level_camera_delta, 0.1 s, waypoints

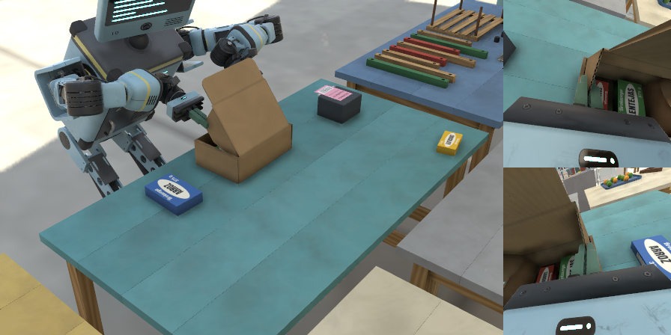R -141 834 1529, 71 26 -66, -69 3 -73, 2. L 32 842 1696, 63 58 -52, -63 -1 -77, 2. Base. Camera 990, 0 54 84, 100 1 0

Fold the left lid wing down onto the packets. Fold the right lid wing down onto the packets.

R501501500500501502498 L500500500500500500516 B500500500
